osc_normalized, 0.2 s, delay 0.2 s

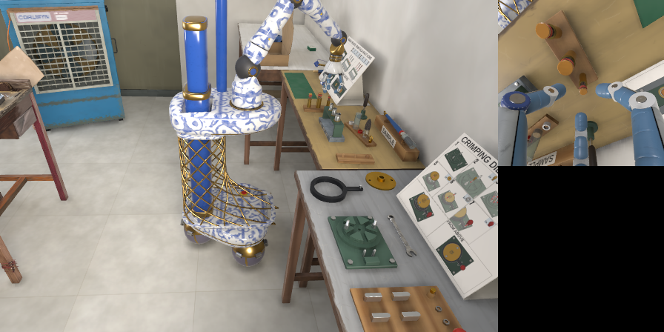R 492 165 919, 1 0 -100, 88 48 0, 45, tips 0 -31 146, 27 15 146, -26 15 147. Base. Camera -8 -1471 1572, 5 82 -57, 100 -4 4

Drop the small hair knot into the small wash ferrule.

[0.007, 0.005, -0.084, 0.000, 0.000, 0.000, 0.75, 0.000, 0.037, 0.000, -0.032, -0.020, 0.001, 0.041, -0.017, 0.001, 0.000, 0.000, 0.000]
